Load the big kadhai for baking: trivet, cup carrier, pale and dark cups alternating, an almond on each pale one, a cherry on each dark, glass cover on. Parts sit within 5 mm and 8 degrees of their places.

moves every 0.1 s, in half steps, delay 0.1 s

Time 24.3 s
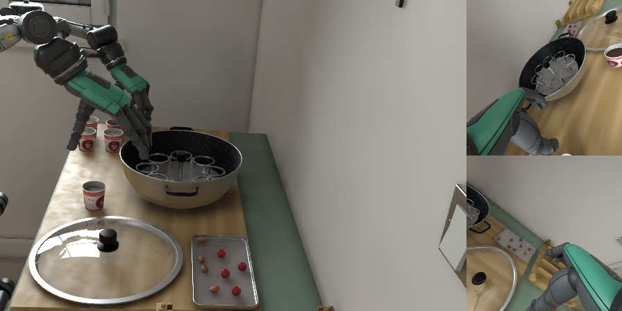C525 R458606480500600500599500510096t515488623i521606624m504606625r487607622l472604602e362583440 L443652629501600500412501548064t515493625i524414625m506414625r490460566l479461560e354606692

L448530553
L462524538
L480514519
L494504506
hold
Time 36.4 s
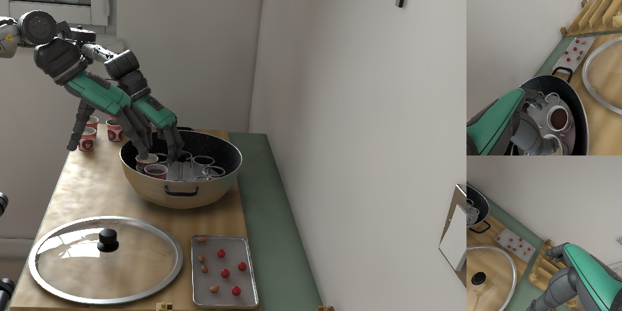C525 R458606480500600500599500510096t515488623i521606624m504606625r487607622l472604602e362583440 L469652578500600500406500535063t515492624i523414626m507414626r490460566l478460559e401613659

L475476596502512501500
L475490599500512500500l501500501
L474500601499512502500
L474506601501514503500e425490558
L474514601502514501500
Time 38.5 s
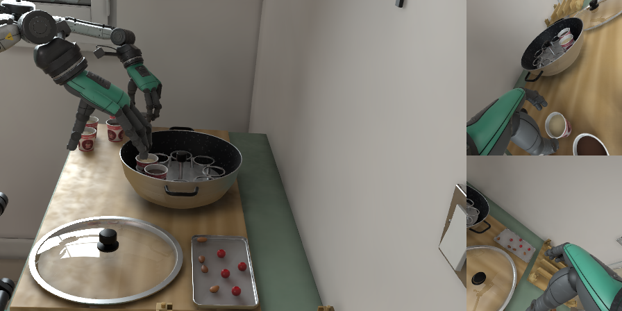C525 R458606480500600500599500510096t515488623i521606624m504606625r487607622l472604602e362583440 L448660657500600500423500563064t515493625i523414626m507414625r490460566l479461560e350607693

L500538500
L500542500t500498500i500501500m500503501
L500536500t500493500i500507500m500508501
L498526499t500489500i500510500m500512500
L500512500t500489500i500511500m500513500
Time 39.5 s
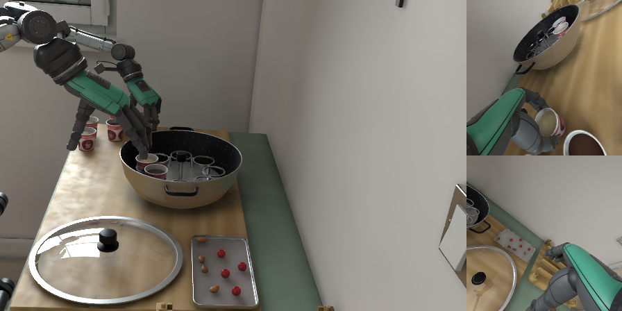C525 R458606480500600500599500510096t515488623i521606624m504606625r487607622l472604602e362583440 L448671657499600501423499563047t515487624i524425625m507425626r490460566l479460559e351609692

Lm500503500r500500497l500500498
hold
L500500500r500499498l500500498
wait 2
L500488500
L500472500
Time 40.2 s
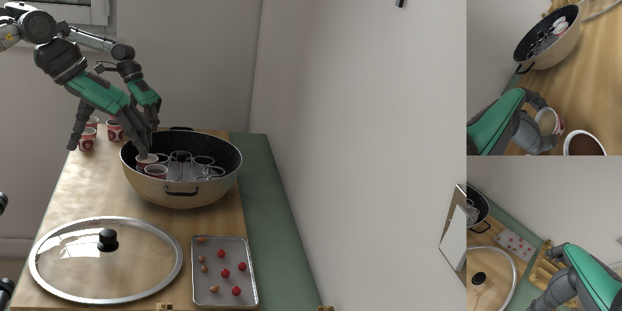C525 R458606480500600500599500510096t515488623i521606624m504606625r487607622l472604602e362583440 L448671657499600501423499563047t515486625i524425626m507424626r490459561l478460555e351609692

L503448495500502500500
L506430485500504500500
L516418461500506500500
L524418438500508500500e543494493
L533428420500510500500
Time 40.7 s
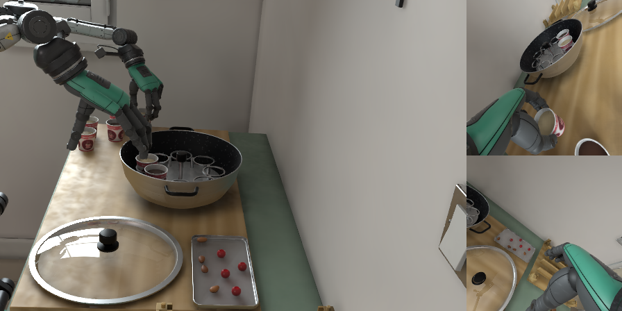C525 R458606480500600500599500510096t515488623i521606624m504606625r487607622l472604602e362583440 L450657653499600501424499565046t515485625i524426625m507424626r490459561l478460555e353608692

L538440411500510500500
L540454403498510499500
L539462400498512499500
L540470398500512500500
L541476397500512500500e581496452
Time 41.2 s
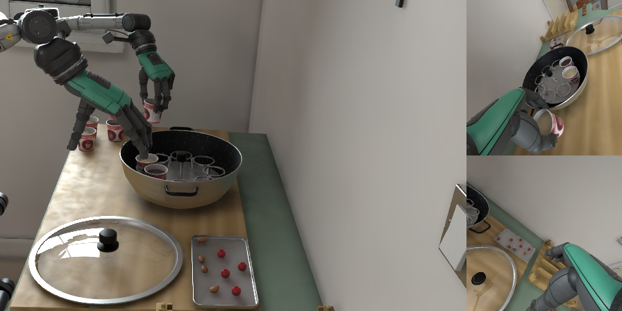C525 R458606480500600500599500510096t515488623i521606624m504606625r487607622l472604602e362583440 L460642629500600500431500572045t516485625i524426625m507424626r490459561l478460555e373609686

L542484395498512499500
L542488395499512497500
L540496394501512498500
L542498395498510499500
L542506395498510499500e561496422
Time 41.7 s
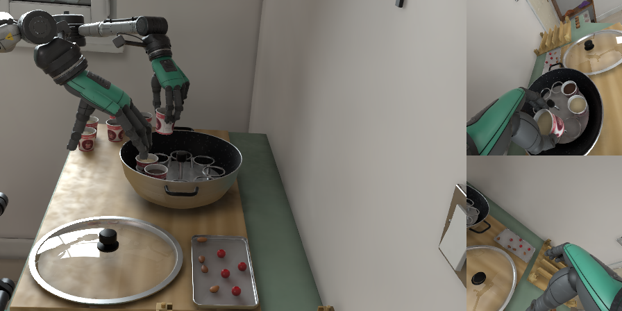C525 R458606480500600500599500510096t515488623i521606624m504606625r487607622l472604602e362583440 L471638601499600501440499580045t515485625i524426625m507424626r490459561l478460555e394608670

L542512395499510497500e558494416
L541522401499510497500e549500415
L536530410498508499500
L528534431498506499500
L520534454499504497500
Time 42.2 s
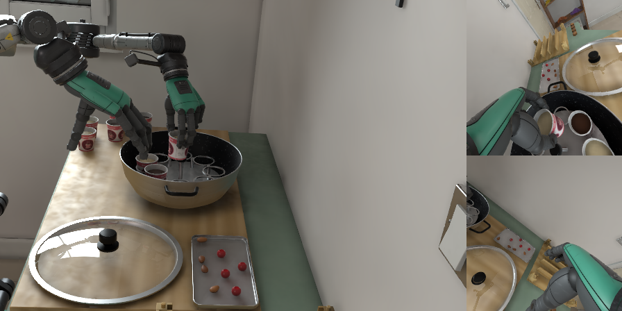C525 R458606480500600500599500510096t515488623i521606624m504606625r487607622l472604602e362583440 L482642574499600501447499585045t516485625i524426625m507424626r490459561l478460555e408608647

L509522480
L503508495
hold
hold
L495512497502500497500
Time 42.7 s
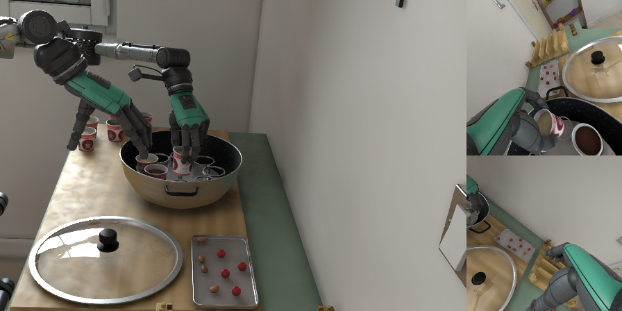C525 R458606480500600500599500510096t515488623i521606624m504606625r487607622l472604602e362583440 L485647567500600500449500586045t516485625i524426625m507424626r490459561l478460555e410610641

L492528493504500493500
L494540494507500492500
L495546497507500492500
L497546498504500493500
L500540500t500497500
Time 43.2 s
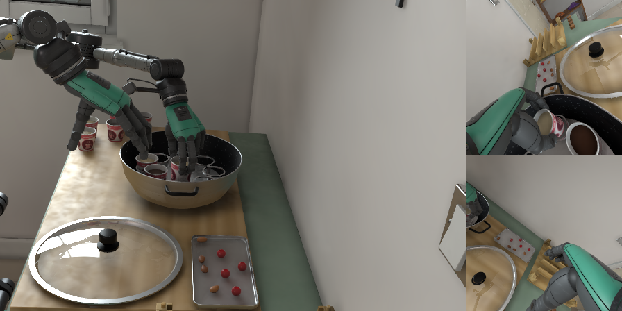C525 R458606480500600500599500510096t515488623i521606624m504606625r487607622l472604602e362583440 L484655566506600505449499586045t516485625i524426625m507424626r490459561l478460555e409613642

L500530500t500499500m500501500
L498520499t500501500i500499500m500499500
L498512499t500501500i500498500m500498500
Lt500502500i500497500m500498500
Lt500503500i500497500m500498500
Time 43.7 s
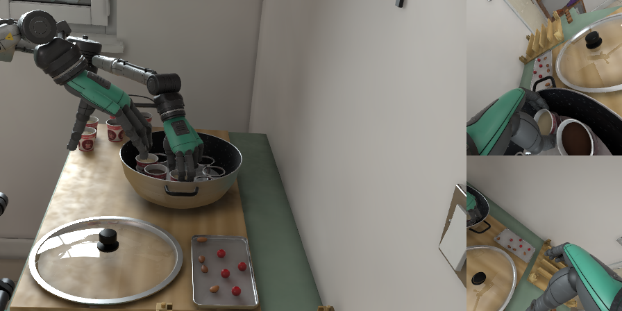C525 R458606480500600500599500510096t515488623i521606624m504606625r487607622l472604602e362583440 L484663566507600505449499586047t516486625i524425625m507423626r490459561l478460555e409617642

Lt500506500i500493500m500493500r500500501l500500501
Lt500506500i500491500m500492500r500500502l500500502
Lt500503500m500495499r500501503
Lr500500502l500500502
L500496500r500500502e502492501
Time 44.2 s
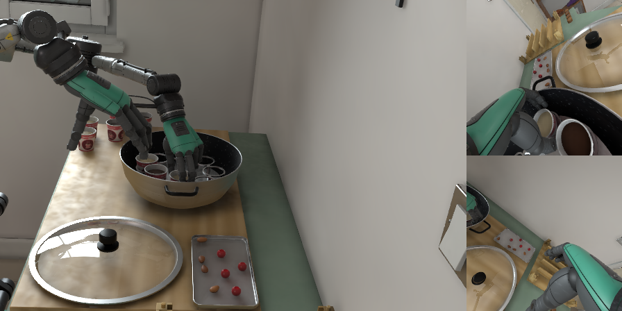C525 R458606480500600500599500510096t515488623i521606624m504606625r487607622l472604602e362583440 L484663566507600505449499586062t515492625i524416625m507415626r490460563l478460557e409617642

L500480500r500500502l501500502e503484502
L498462503t500501500i500499500m499499500r500500502
L491446516499498502500
L481438533499494502500
L466446559499490502500
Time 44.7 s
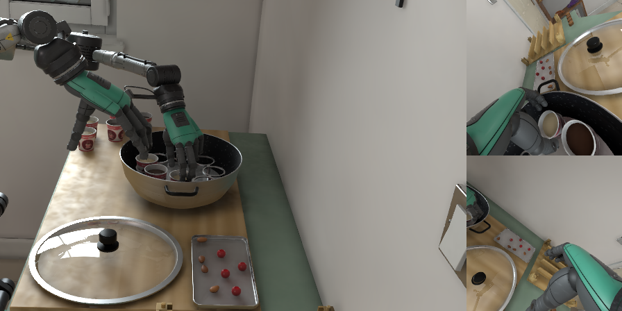C525 R458606480500600500599500510096t515488623i521606624m504606625r487607622l472604602e362583440 L483656567507600505448499586064t515493625i524414625m506414625r490460566l479460559e409613644

L455460578499488502500
L449478588499488502500e449490588
L447488592499488502500e440494588
L446494594498486503500e433498584
L444502593498484503500e431500576
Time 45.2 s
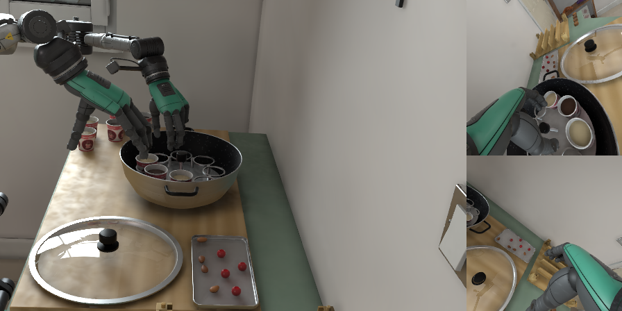C525 R458606480500600500599500510096t515488623i521606624m504606625r487607622l472604602e362583440 L472646587506600504440501580064t515493625i524414625m506414625r490460566l479460559e398610665

L447504592498484503500e425496570
L447508592498484503500
L447510592498484503500
L445512591500486504500
L447514592500486504500
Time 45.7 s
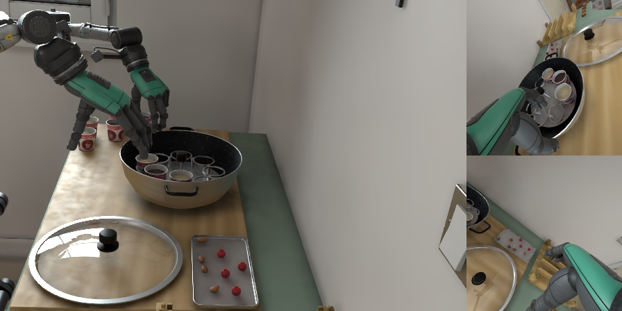C525 R458606480500600500599500510096t515488623i521606624m504606625r487607622l472604602e362583440 L457647611504600502428501570064t515493625i524414625m506414625r490460566l479460559e377609683

L447516592498484503500
L448518590498484503500
L448518590498486503500
L448520590499486502500
L449522588499486502500
